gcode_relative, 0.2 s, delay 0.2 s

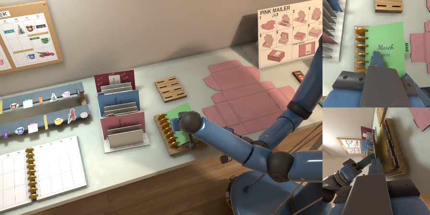R 478 -187 79, 75 -63 -20, -32 -8 -95, 1. L 569 -230 72, 2 -57 -82, -100 -5 0, 0. Base. Camera 759 470 1035, -10 -64 -77, -99 12 3

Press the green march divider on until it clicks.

T1 G91 G1 X0.2 Y-0.1 Z-0.4 A0.1 B0.1 C-0.1 S12.6
T2 G91 G1 X0.0 Y0.0 Z0.0 A0.0 B0.0 C0.0 S0.1
